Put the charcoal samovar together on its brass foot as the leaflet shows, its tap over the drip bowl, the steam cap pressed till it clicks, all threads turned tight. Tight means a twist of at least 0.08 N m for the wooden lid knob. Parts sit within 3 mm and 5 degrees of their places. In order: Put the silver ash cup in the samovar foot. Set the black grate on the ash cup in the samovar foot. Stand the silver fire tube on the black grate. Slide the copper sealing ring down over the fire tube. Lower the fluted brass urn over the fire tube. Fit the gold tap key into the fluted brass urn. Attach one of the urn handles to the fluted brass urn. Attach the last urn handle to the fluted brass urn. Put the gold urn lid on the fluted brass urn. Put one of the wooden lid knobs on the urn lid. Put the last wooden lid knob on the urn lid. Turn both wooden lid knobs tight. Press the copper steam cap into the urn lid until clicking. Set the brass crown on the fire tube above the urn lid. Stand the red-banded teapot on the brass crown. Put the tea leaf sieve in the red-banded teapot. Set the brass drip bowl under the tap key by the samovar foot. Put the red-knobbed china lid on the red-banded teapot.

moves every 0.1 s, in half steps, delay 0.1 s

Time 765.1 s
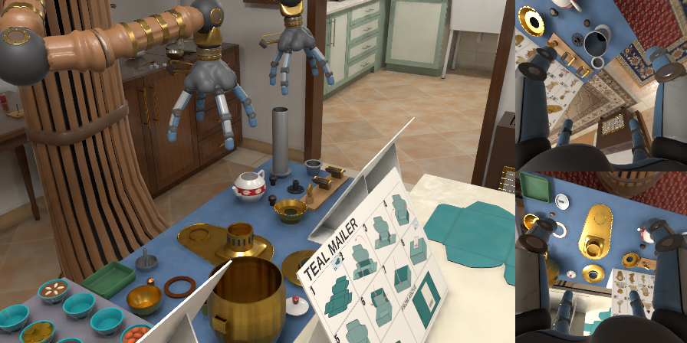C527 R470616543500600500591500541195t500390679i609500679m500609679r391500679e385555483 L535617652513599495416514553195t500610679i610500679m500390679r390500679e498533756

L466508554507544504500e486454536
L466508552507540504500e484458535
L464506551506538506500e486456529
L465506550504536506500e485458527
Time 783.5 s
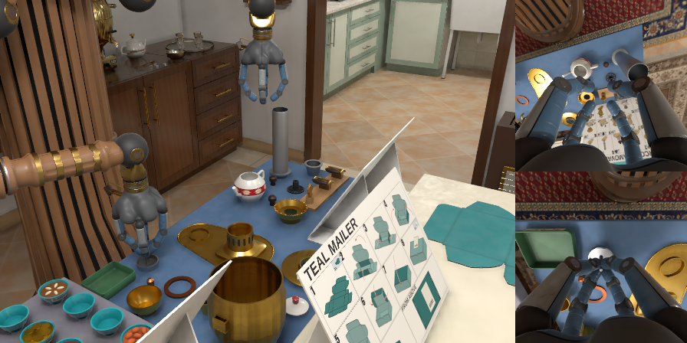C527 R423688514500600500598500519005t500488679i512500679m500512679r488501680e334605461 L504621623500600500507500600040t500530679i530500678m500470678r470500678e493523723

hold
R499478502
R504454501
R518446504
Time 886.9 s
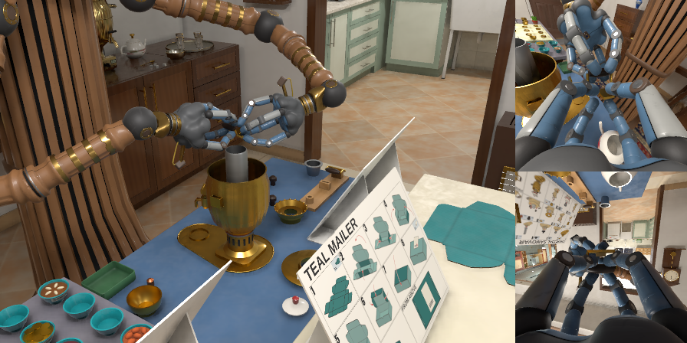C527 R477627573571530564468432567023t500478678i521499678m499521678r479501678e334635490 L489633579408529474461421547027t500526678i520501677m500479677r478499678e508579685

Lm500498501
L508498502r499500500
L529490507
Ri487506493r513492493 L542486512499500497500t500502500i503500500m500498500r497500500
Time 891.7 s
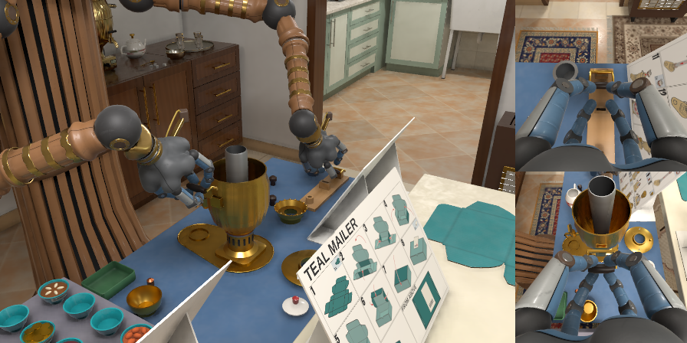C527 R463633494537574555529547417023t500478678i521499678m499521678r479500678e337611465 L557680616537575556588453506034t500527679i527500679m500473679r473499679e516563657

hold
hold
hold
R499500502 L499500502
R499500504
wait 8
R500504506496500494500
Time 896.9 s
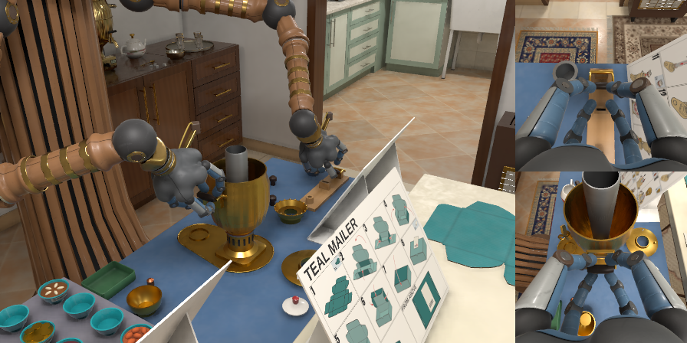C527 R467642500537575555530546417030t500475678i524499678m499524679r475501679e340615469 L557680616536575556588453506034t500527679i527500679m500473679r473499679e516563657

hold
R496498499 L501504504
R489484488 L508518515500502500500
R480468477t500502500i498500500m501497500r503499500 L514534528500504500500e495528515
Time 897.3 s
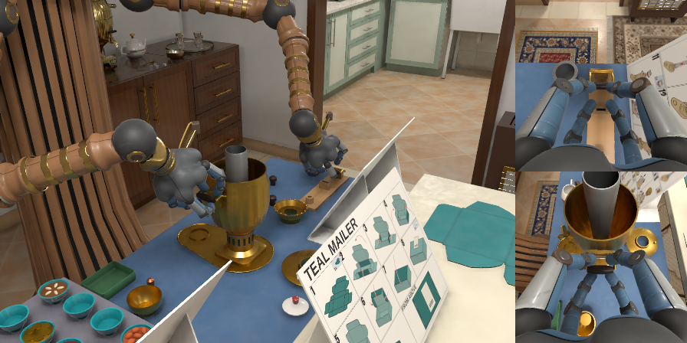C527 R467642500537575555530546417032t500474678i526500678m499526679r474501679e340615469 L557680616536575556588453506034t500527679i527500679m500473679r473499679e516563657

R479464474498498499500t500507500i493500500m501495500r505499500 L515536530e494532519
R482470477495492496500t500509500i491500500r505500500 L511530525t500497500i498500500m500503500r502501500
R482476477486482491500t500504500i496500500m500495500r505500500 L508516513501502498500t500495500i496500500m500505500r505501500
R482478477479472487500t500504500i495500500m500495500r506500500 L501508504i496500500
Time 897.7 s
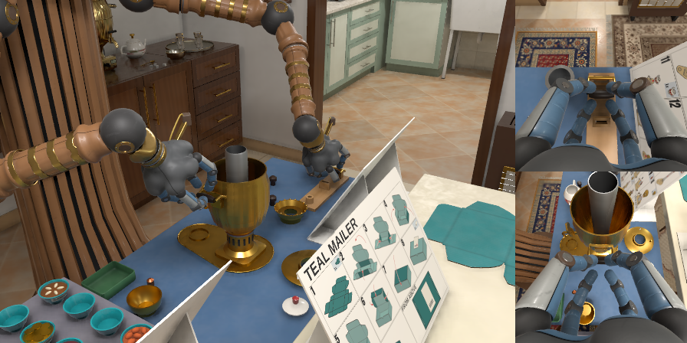C527 R464635494537575554532544416023t500480679i521500679m500522679r478500679e337612466 L560687622537575555588453504033t500526679i527500679m500474679r473500679e515568661

R481478475475464486500m500495500e504456470 Lt500495500i495500500m500505500r505500500
R478476472471462484500t500503499i495500498m500496498r504500498 Lt500501500i495500500m500500499r500500499
R474476469471460484500t500501501i499500500m500498500r502500500 Lt500499499i499500499m500502499r502500499
R475478467473458487500t500500501 Lt500495497i494500497m500508496r508500496
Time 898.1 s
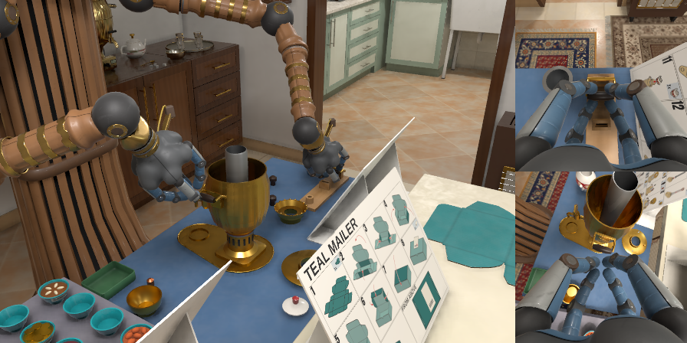C527 R459630488533581548557524421014t500483678i516500679m500517679r483500679e336604460 L561688622538574555588452503027t500523680i523500679m500476680r476500680e515568661

R476478465473458487500t500500501r500500501 Lt500490496i490499494m500514494r514500494
R474478464472458489500 Lt500489495i486499493m501516492r516500492
R474478464474456489500e499452477 Li486499493r514501493
R474480464476456490500e499452477 Lr513503493
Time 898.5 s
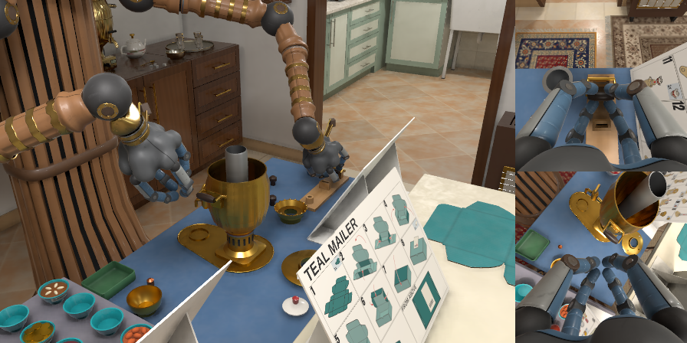C527 R454625480528587540580502441013t500484679i517500679m500517679r484500679e335596456 L561688622538574555588452503023t500522679i522501678m499479678r479499678e515568661

R474482464475456492500e499456479 Lt500490495i487498493
R474482464475456492500e500458481 Lm503513493r513504493
R476482465477454493500
R477484467478454495500 Li488497493
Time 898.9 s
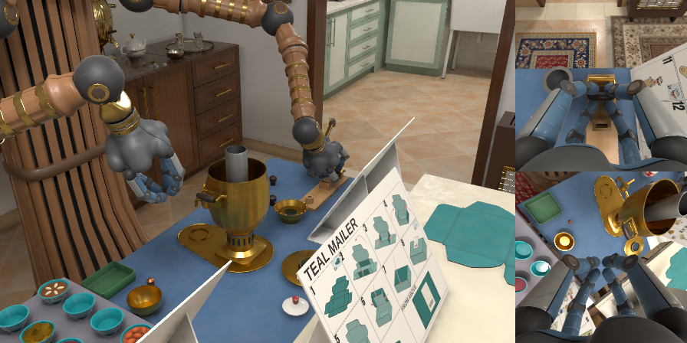C527 R449621473522592533594489468013t500484679i517500679m500517679r484500679e333587452 L561688622538574555588452503023t500522679i521502678m499479678r479499678e515568661

R478486472480456496500
R481488475482460496500
R487492483486470498500 Li488496494r513505494
R492496491490482499500
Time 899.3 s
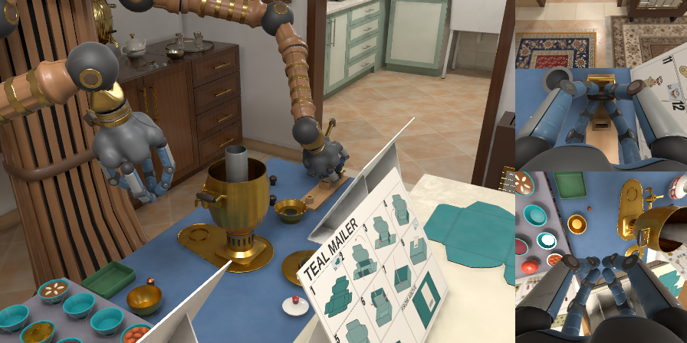C527 R444618464516596524598481507013t500484679i517500679m500517679r484500679e332581449 L561688622538574555588452503023t500522679i521502678m499479678r479499678e515569661

R495500496496492501500
Lm504513494r513506493
hold
hold
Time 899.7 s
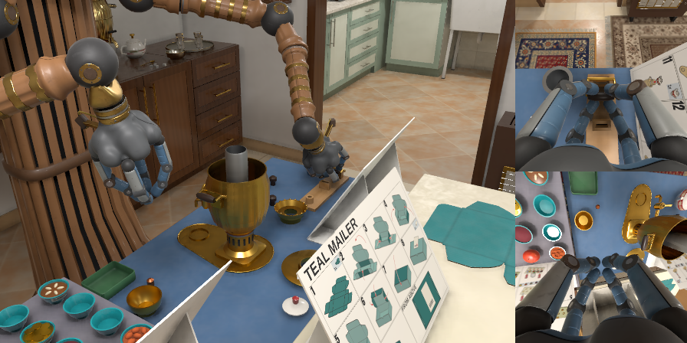C527 R443617463515597522597482516013t500484679i517500679m500517679r484500679e332579449 L561688622538574555588452503023t500522679i521501678m499479678r479499678e515569661

L497476501
L497456501
L498452499498498499500i488495493m505513493r513507493
L497460497496496499500
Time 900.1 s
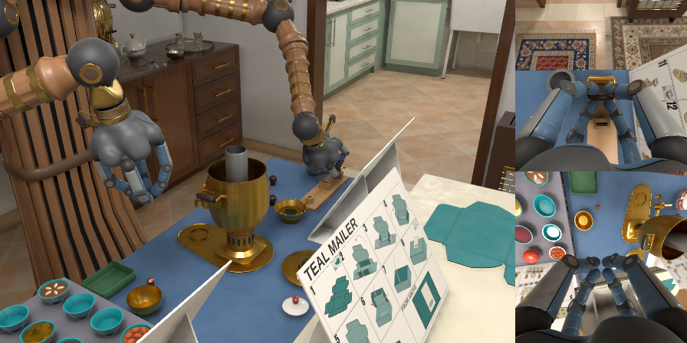C527 R443617463515597522597482516013t500484679i517500679m500517679r484500679e332579449 L561683622538574555588452503023t500522679i521501678m499479679r479499678e516565662

L495470496489486496500
R499500502 L495476496479476493500
L490476492471468491500
L485472487468464489500t500489494i488494494m506512493r513508493e495496541
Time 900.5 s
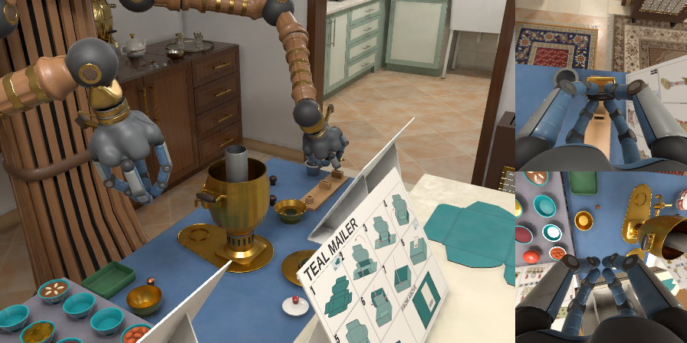C527 R443617463515596522597482516013t500484679i517500679m500517679r484500679e332579449 L560676621535578552585451516023t500522679i521501678m499479678r479499678e516562668

L482472484468460489500e494498538
L481472481467458491500e492504537
L478474478466456493500e491506539
Re506490496 L478474476468456494500e491512535
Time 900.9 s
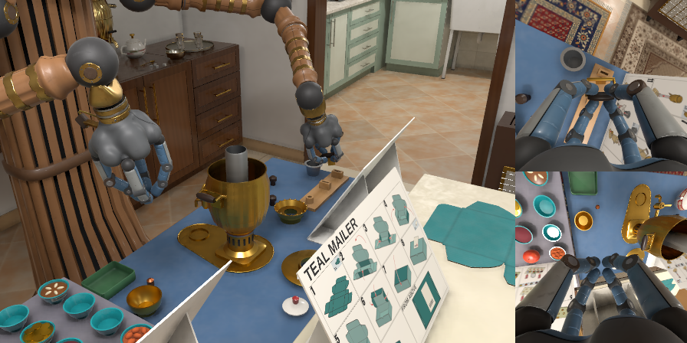C527 R443617463515597522597482516013t500484679i517500679m500517679r484500679e332579449 L556670617528587541571453552023t500522679i521501678m499479678r479499678e514561678

L476474475472456497500e490516530
L475474473471456499500
L473476472473454500500
L474476470475452500500
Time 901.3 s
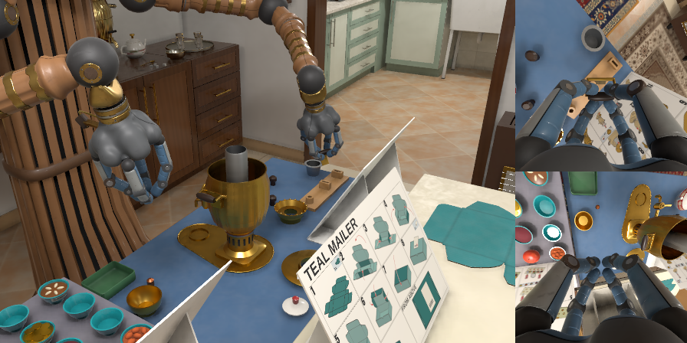C527 R443617463514597522597482516013t500484679i517500679m500517679r484500679e332578448 L551664610519594528547466582023t500522679i521501678m499479678r479499678e511564686

L471478467474452502500
L471476467475454505500e489522515
L468476469477454507500i488493494m507512494r513509493e490522511
L469476467479452508500e491524508
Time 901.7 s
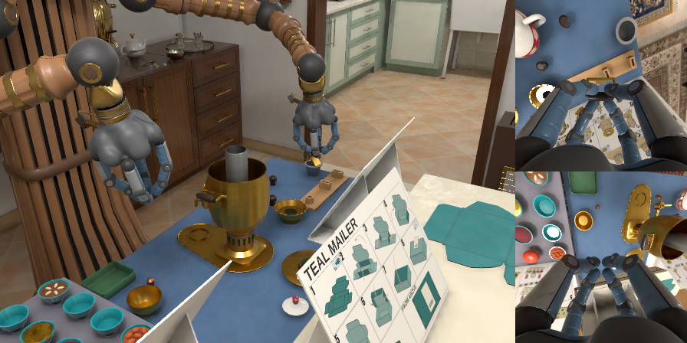C527 R443617463515597522597482516013t500484679i517500679m500517679r484500679e332578449 L545660604511598516518482597023t500522679i521501678m499479678r479499678e509570691

L469480465480450510500
L470478463479452512500
L466478464481452513500
L466478464482452515500
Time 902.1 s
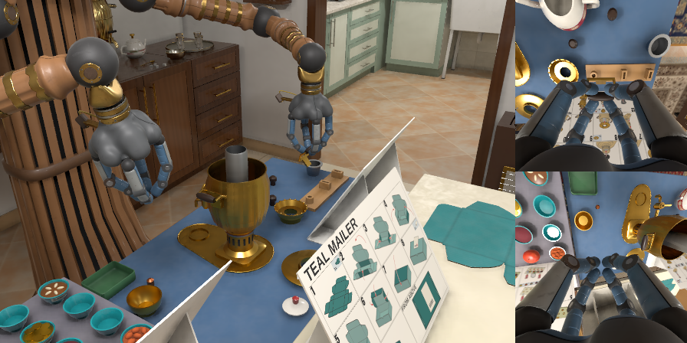C527 R443617463515597522597482516013t500484679i517500679m500517679r484500679e332578449 L538654595501600503482498598023t500522679i521501678m499479678r479499678e506577694

L467478464484452516500e490528497
L466480464484452518500e490526497
L466478462485452520500
L466478462486452523500
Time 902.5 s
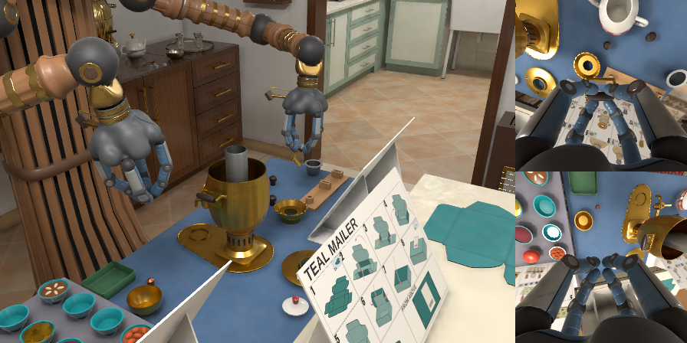C527 R443617463515597522597482516013t500484679i517500679m500517679r484500679e332578449 L530649585491599487443506582023t500522679i521501678m499479678r479499678e503584694

L464480461488454523500
L466480464490454524500i487492493m508512493
L466478464489454526500e490528491
L466480464491456529500e489528490
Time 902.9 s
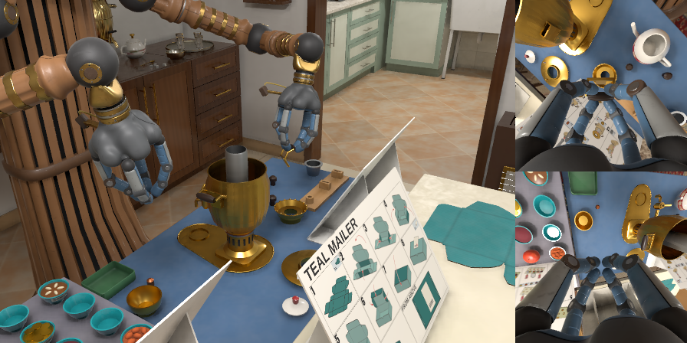C527 R443617463515597522597482516013t500484679i517500679m500517679r484500679e332578449 L522644576481594473417499556023t500521679i521501678m499479678r479499678e500592693

L466478464492456531500e487530487
L466480464494456532500e487532487
L467480466494458532500e487532487
L466480468494460532500e485530489
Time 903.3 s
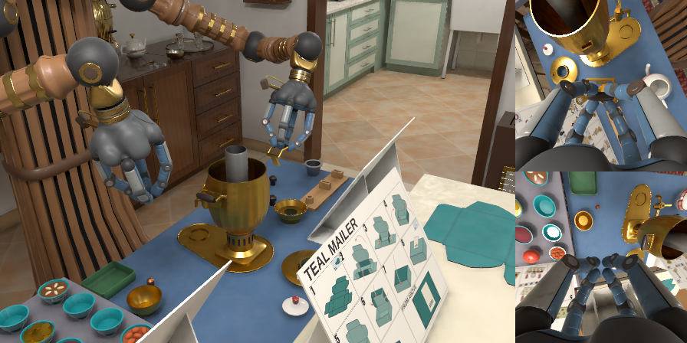C527 R443617463515597522597482516013t500484679i517500679m500517679r484500679e332578449 L516639569473588462406484529023t500521679i521501678m500479678r479499678e497598691

L473480472496466530500
L478484478497472528500
L482490484498480520500
L489494490498486512500
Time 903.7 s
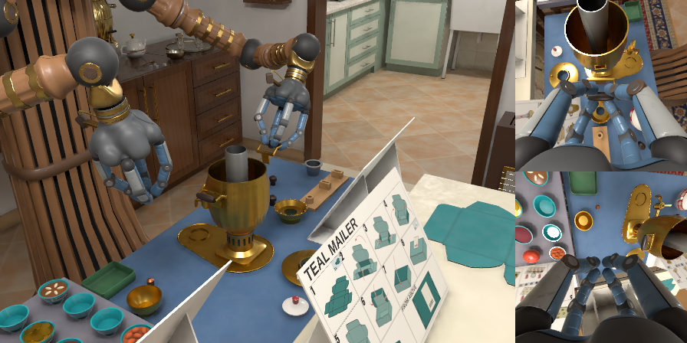C527 R443617463515597522597482516013t500484679i517500679m500517679r484500679e332578449 L509634560465579450408460501023t500521679i521501678m500479678r479499678e494604689

L493498496498494506500
hold
L499500502499500502500
hold
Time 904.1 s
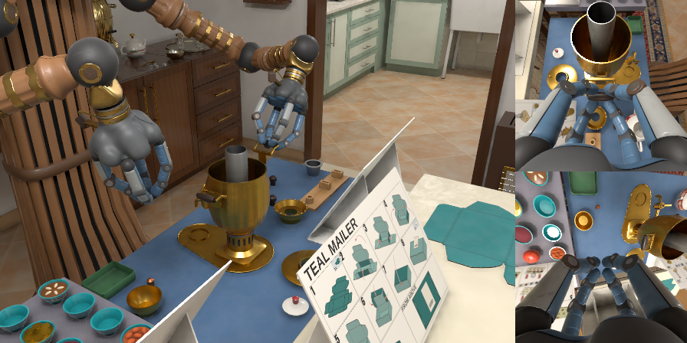C527 R443617463515597522597482516013t500484679i517500679m500517679r484500679e332578449 L507633559463577447411454495023t500521679i521501678m500479678r479499678e492606689

hold
hold
R494500504 L494500506 B502500500
R489500509 L489500509 B506500500
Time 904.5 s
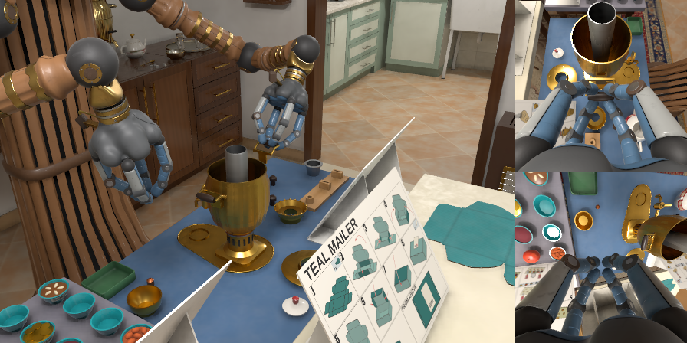C527 R443617463515597522597482516013t500484679i517500679m500517679r484500679e332578449 L507633559463576447412454495023t500521679i521501678m500479678r479499678e493606689

R484502511 L484502511 B509500500
R481504513 L484502511 B511500500
R481502513 L483502513 B511500500
R484500511 L483500513 B510500500
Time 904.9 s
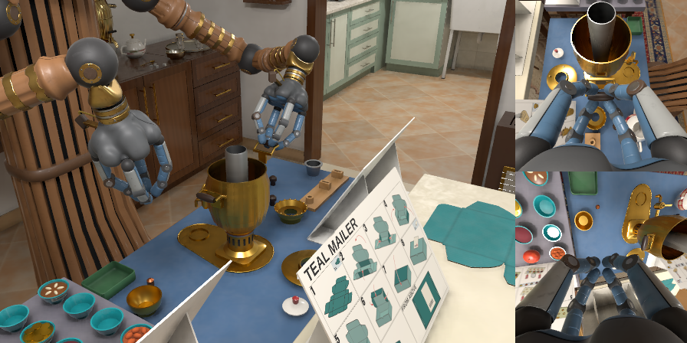C527 R442617463515597522597482516013t500484679i517500679m500517679r484500679e332579447 L507633559463576447411454495023t500521679i521501678m499479678r479499678e494608689

R488500511 L484500510 B507500501
R491500508
Lt499488493i487492493m508512494
hold
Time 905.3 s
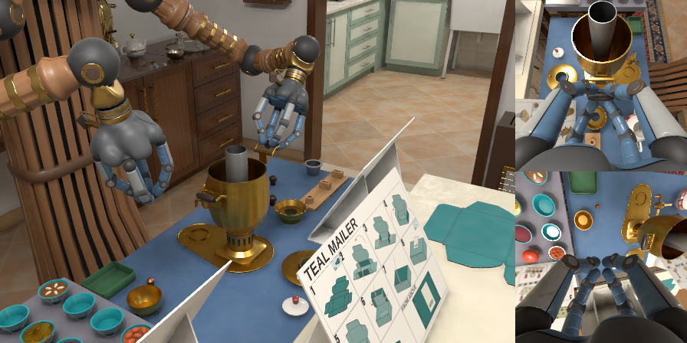C527 R443617463515597522597482516013t500484679i517500679m500517679r484500679e332580446 L507633559463576447411454495023t500521679i521501678m499479678r479499678e494609689

hold
hold
hold
hold
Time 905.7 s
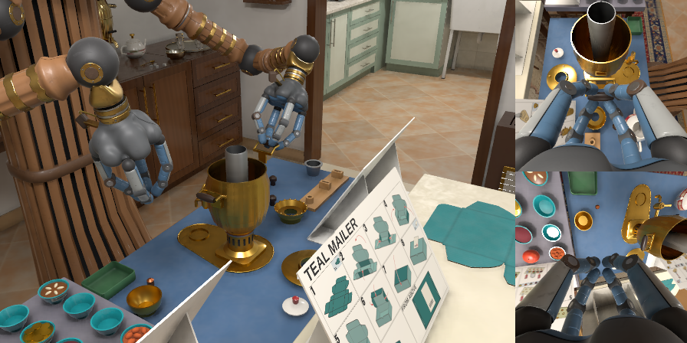C527 R443617463515597522597482516013t500484679i517500679m500517679r484500679e332580446 L507633559463576447411454495023t500521678i521500678m499479678r479499678e494609689

hold
hold
hold
L494502500496500494500
L487504496490500491500
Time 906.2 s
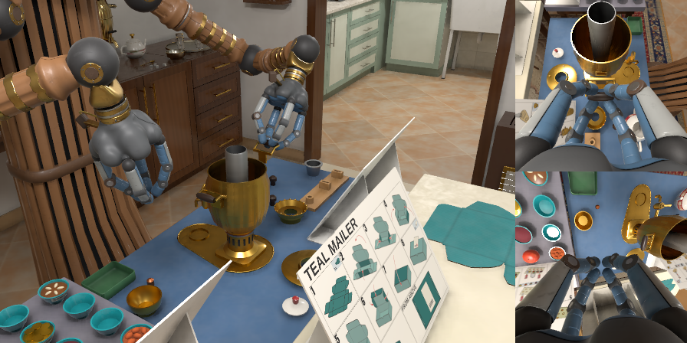C527 R443617463515597522597482516013t500484679i517500679m500517679r484500679e332580446 L507633559463576447411454495023t500521678i521500678m499479678r479499678e494609689

L481504494486500485500
L477506493483500482500
L479506493481498481500
L481504494484498484500
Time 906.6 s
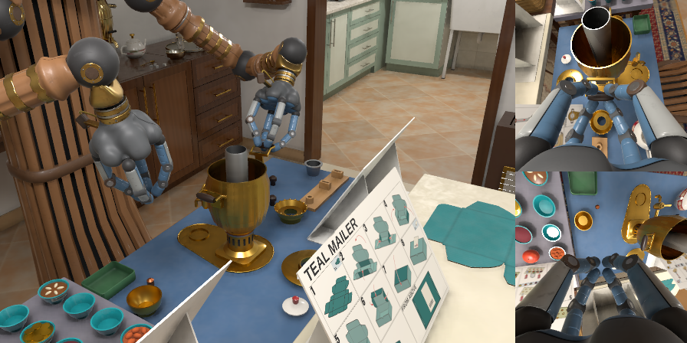C527 R443617463515596522597482516013t500484679i517500679m500517679r484500679e332580446 L503634557472574438406465500023t500521678i521500678m499479678r479499678e488615692

L487502496489500490500
L490504497492500493500
L494506500
L497508503
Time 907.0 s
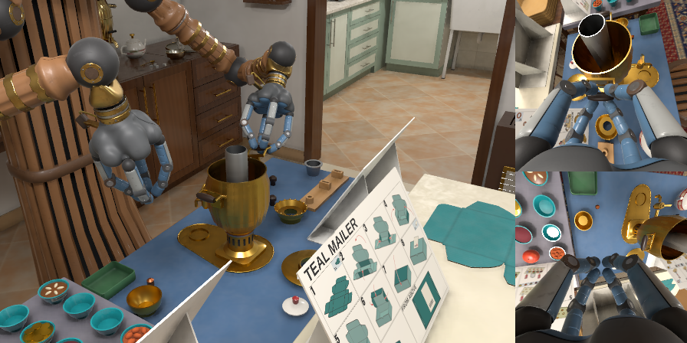C527 R443617463515597522597482516013t500484679i517500679m500517679r484500679e332580446 L501634555478570432404472502023t500521678i521500678m499479678r479499678e481621694

L499508502
L499508502
L497506501
L495504503
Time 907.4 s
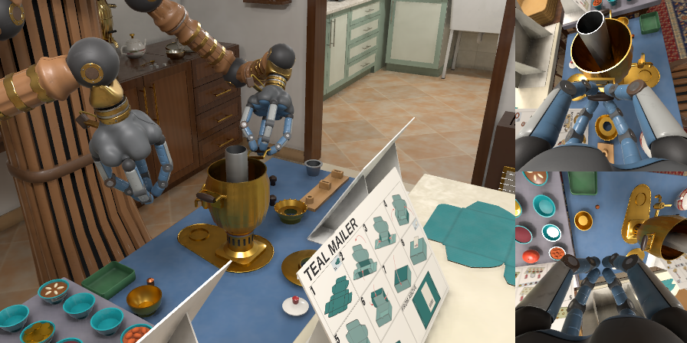C527 R443617463515597522597482516013t500484679i517500679m500517679r484500679e333580446 L501636555478570432404472502023t500521678i521500678m499479678r479499678e480622694

L497504503502500501500
L499502502503500505500e518486495
L503502497510500514500
L508502494516500522500
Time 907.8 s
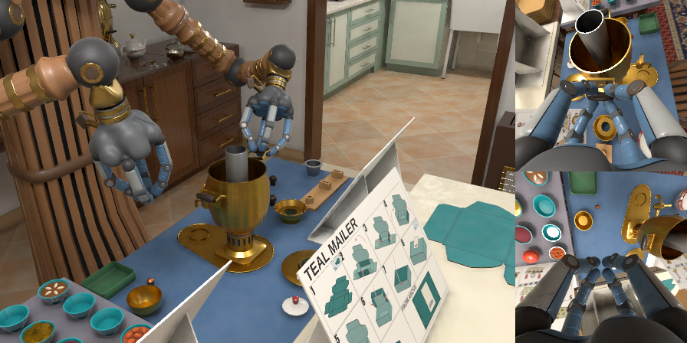C527 R443617463515597522597482516013t500484679i517500679m500517679r484500679e332580446 L501636555476571434405469501023t500521678i521500678m499479678r479499678e480621694

L511504491519500527500
L513506492519500527500
L508508496511500516500
L502512501
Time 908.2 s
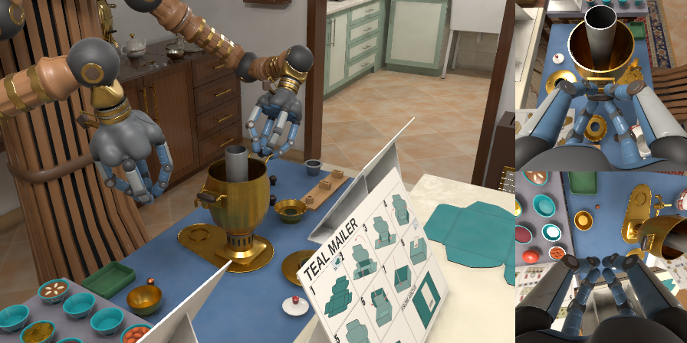C527 R443617463514597522597482516013t500484679i517500679m500517679r484500679e333580446 L503638553462574444413452496023t500521678i521500678m499479678r479499678e490615687

L499516502
L499518502
L499516502
L499512502
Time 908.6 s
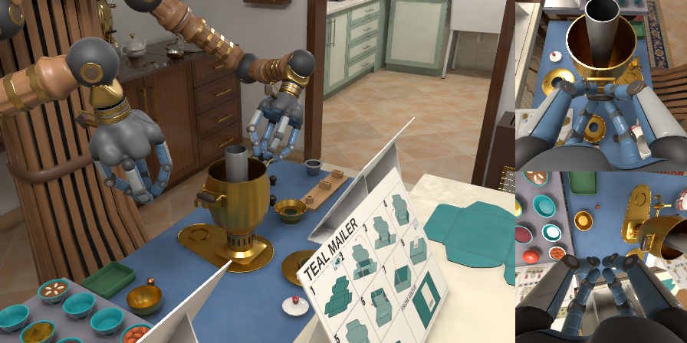C527 R443617463515597522597482516013t500484679i517500679m500517679r484500679e332580446 L503641553462574444413451496023t500521678i521500678m499479678r479499678e490616686

L499508502
hold
hold
Lt500492496i490496495m504510495r510504495
Lt500497499i497498499m502504499r503502499
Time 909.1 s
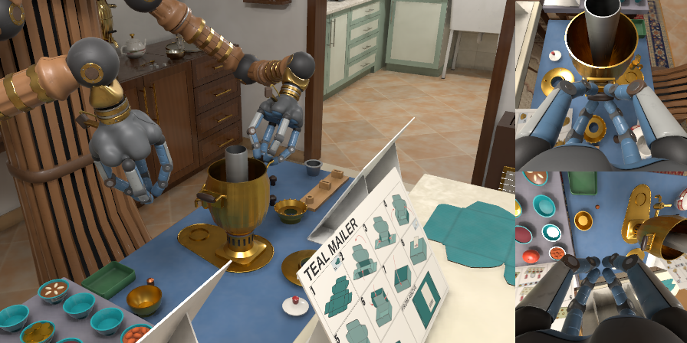C527 R443617463515597522597482516013t500484679i517500679m500517679r484500679e332580446 L503642553462574444413451495023t500521678i521500678m500479678r479499678e490616686

Lt500501500i501500500m500499500r499500500
Lt500501500m500499500r499501500
Lt500502500i502499500m501498500r498501500
Lt500502500i503499500m501498500r498501500
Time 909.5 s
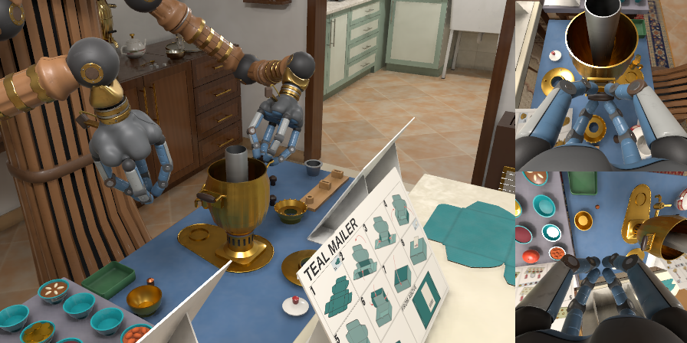C527 R443617463515597522597482516013t500484679i517500679m500517679r484500679e332580446 L503642554462574444413451495026t500523679i523501678m499477679r478498679e490616686

Lt500503499i504499499m501496499r497501499
Li503500499r497501499
Li501500500m500498500r498501500
Lt500501500
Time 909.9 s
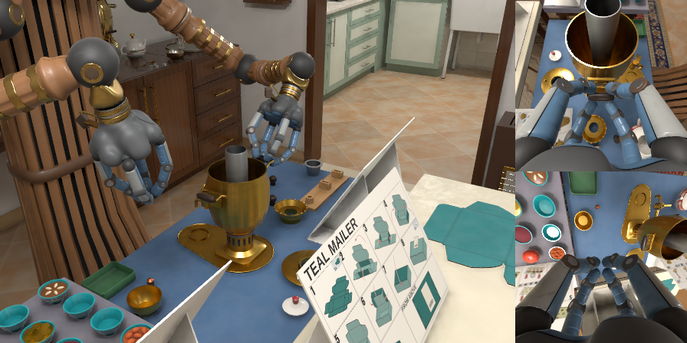C527 R443617463515597522597482516013t500484679i517500679m500517679r484500679e332580446 L503642553462574444413451495032t500525678i526500677m500474678r475499678e490616686

L501498504t500501501i501500501m500499501r499501501
L510482516
L517466526t500504501i504500501m500496500r496500500e517474514
L519464525499502497500t500509500i510500501m500491500r491500500
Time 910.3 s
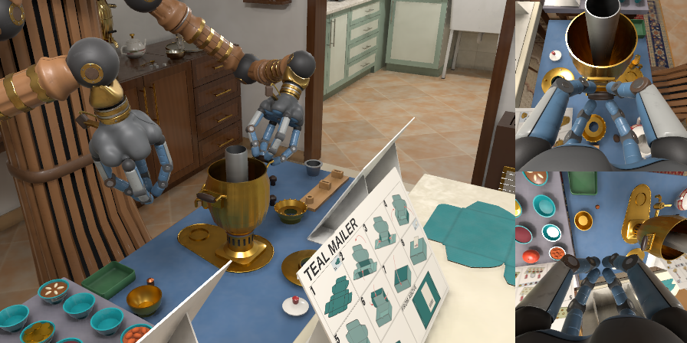C527 R443617463515597522597482516013t500484679i517500679m500517679r484500679e332580446 L504640555462574444413451495034t500527678i526500678m500473679r473500679e490616687

L518470516499508496500t500514500i515500501m500486500r485500500
L519476500499516485500t500517500i518500500m500483500r482500500
L522478484497526476500t500518500i519500500m500481500r481500500
L525476468497534470500t500518500i519500500m500481500r481500500
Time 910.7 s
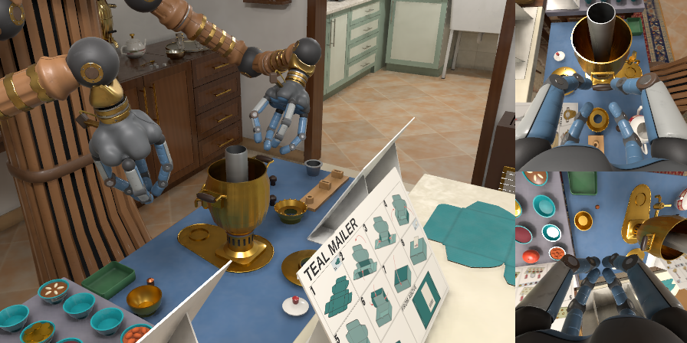C527 R443617463515597522597482516013t500484679i517500679m500517679r484500679e332580446 L509633558463575446410457501060t500540679i540500679m500461679r460500679e494610688

L528474454499538466500t500518500i519500500m500481500r481500500
L526476441499540464500t500518500i519500500m500481500r481500500e563428428
L526480433499542464500t500518500i519500500m500481500r481500500
L524488428500544466500t500518500i519500500m500481500r481500500
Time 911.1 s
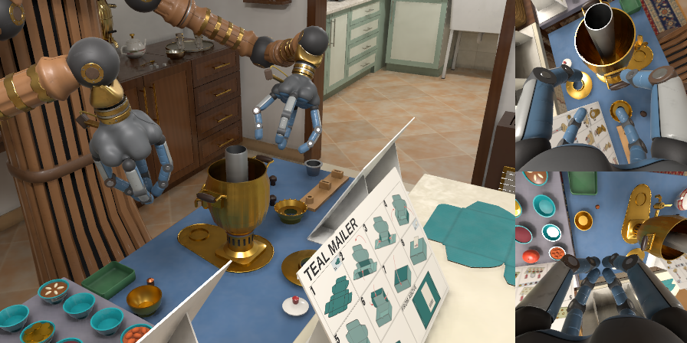C527 R443617463514597522597482516013t500484679i517500679m500517679r484500679e332580446 L515628548468583455406479528105t500563679i562500679m500438679r438500679e506597676

L523494423500544468500t500518500i519500500m500481500r481500500
L522502419502544469500t500518500i519500500m500481500r481500500
L522512419504544470500t500515500i516500500m500484500r484500500e525444397
L520522420503546472500e515450396
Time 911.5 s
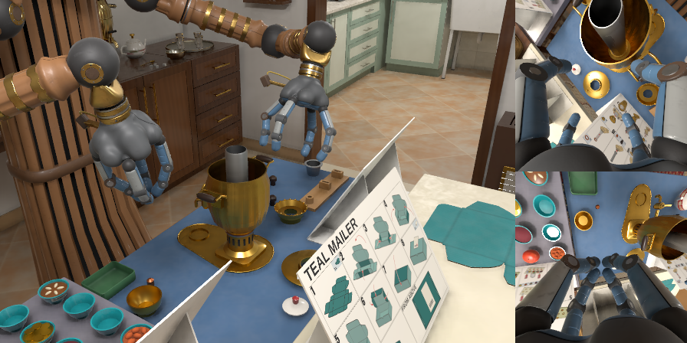C527 R443617463514597522597482516013t500484679i517500679m500517679r484500679e332580446 L520627534474590464417498555145t500583679i582500679m500418679r418500679e515585656

L518532424503546472500e504462396
L517546430504548474500e496470396
L517560434506548475500e487478397
L517576442507548477500e479490403
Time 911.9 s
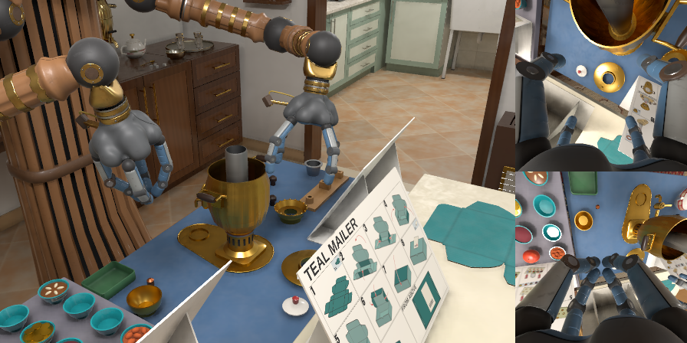C527 R443617463514597522597482516013t500484679i517500679m500517679r484500679e332580446 L525632516482595475443510582169t500594679i594500679m500406679r406500679e517576633

L515590454507548477500e474500412
R499500504 L512602468509546480500e469512421
L513608481508542482500e467522428
L511614493509538486500e463532440
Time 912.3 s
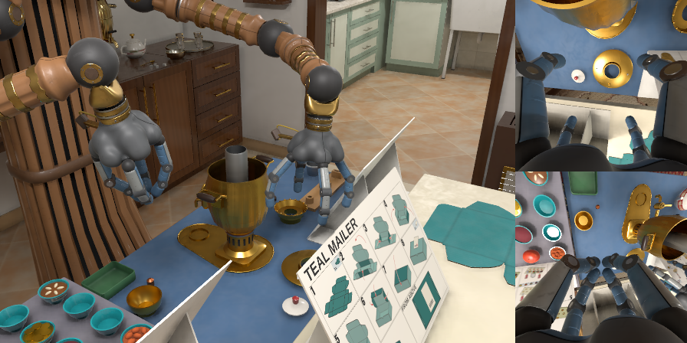C527 R443617463514597522597482516013t500484679i517500679m500517679r484500679e332580446 L529652503490599488484510598169t500595679i595500679m500406679r406500679e511575614

L510614503508536488500e464532448
L506610513508532488500e467534460
L505600518508526490500e468534469
L503578518504518493500e476528477
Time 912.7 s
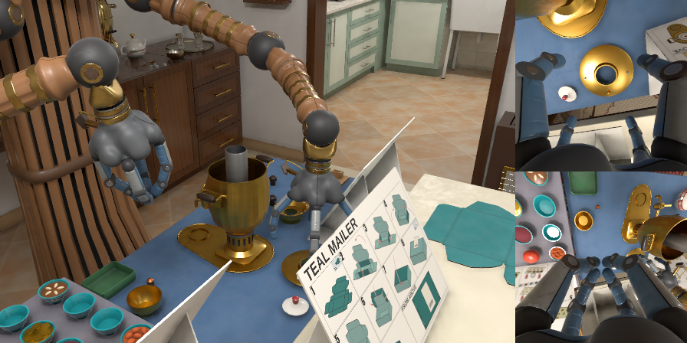C527 R443617463515597522597482516013t500484679i517500679m500517679r484500679e332580446 L531675502497600497513503599169t500595679i595500679m500406679r406500679e504582603

L501550515502512494500
L501526511
hold
L499502504500500500500
